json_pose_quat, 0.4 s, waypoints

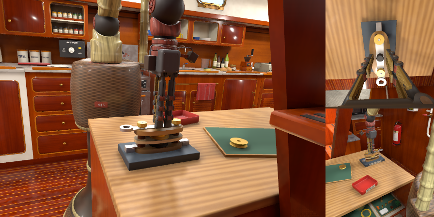R 673 242 109, 0 -1 -100, 95 31 0, 34. Base. Camera 1246 190 285, -96 10 -25, 9 99 6
{"arm": {"position": [0.673, 0.242, 0.109], "rotation": [0.002, 0.587, 0.809, -0.002], "gripper": 0.034}, "base": [0.000, 0.000, 0.000]}

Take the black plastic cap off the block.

{"arm": {"position": [0.673, 0.242, 0.110], "rotation": [0.003, 0.587, 0.809, -0.002], "gripper": 0.000}}
